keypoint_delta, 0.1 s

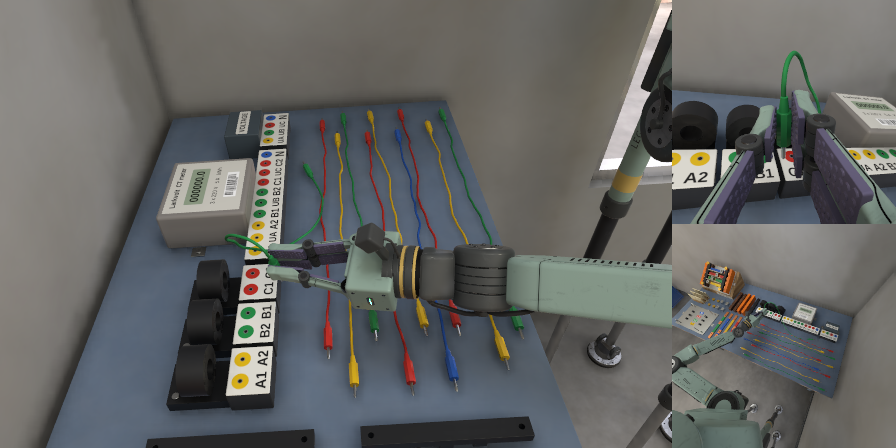R -94 473 439, -97 12 23, 20 -21 96, 12. Base. Camera 617, -4 68 73, 100 6 0

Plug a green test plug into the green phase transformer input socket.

R472515528498489465486499444 B500500500
